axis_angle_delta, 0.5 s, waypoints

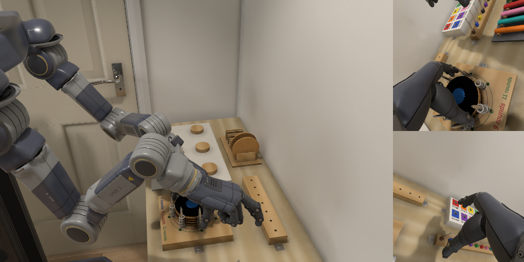R 539 -336 178, 21 -5 -98, 95 -22 21, 96, tips 15 -13 122, 23 105 125, 6 106 126, -10 40 66, -21 39 59. L 474 -157 73, 0 1 -100, -77 64 0, 96, tips 15 12 123, 24 -107 124, 6 -106 125, -10 -41 61, -21 -39 57. Base. Camera 402 -830 704, 12 86 -50, 99 -15 -3

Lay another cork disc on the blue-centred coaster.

right position: 0.0 0.0 0.0; thumb: 0.0 0.0 0.0; index: 0.0 0.0 0.0; middle: 0.0 0.0 0.0; ring: 0.0 0.0 0.0; little: 0.0 0.0 0.0
left position: 0.0 0.0 2.1; thumb: 0.1 -0.2 0.1; index: 0.0 0.2 0.1; middle: 0.0 0.2 0.0; ring: 0.0 0.0 0.4; little: 0.0 0.0 0.2
base: 0.0 0.0 0.0
